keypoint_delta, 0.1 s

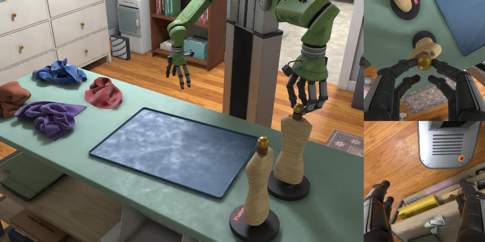R -28 904 1863, 0 100 0, 50 0 -86, 126, tips 18 -74 147, 18 74 147, -18 74 147, -18 -74 147. L 330 565 997, 0 100 0, -43 0 90, 22, tips 18 19 147, 18 -19 147, -18 -15 146, -18 15 146. Base. Camera 1627, -1 52 85, 100 1 0

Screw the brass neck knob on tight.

R500500500t500500500r500500500 L502500494516500487485500513t500477489i500532484m500527486r500473486 B500500500
